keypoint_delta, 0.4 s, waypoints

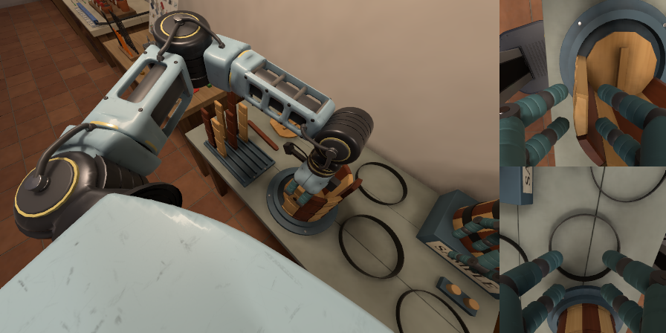R 454 387 25, 0 100 0, -63 0 -77, 35, tips 19 -26 131, 19 26 131, -19 26 131, -19 -26 131. L 140 419 171, -1 100 0, 74 1 67, 26, tips 19 21 131, 19 -21 131, -19 -21 131, -19 21 131. Base. Head 32 59. Camera 628, 0 86 51, 100 0 0

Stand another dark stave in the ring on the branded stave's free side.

R500500500496500496502499503t500499499i500500499m500500499r500500499 L487464517506500504500501498t500500500i500500500m500500500r500500500 B500500500
